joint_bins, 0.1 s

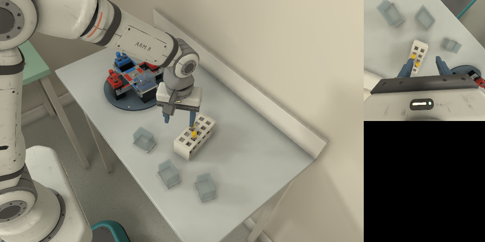R joints -2 17 117 0 46 -46, 506 16 156, 0 1 -100, -73 68 0, 60. Torso joints 515. Base. Camera 230 -432 818, 33 52 -79, 85 -53 1

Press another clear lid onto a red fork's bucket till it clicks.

141 129 127 128 129 99 139 128 128 128 128
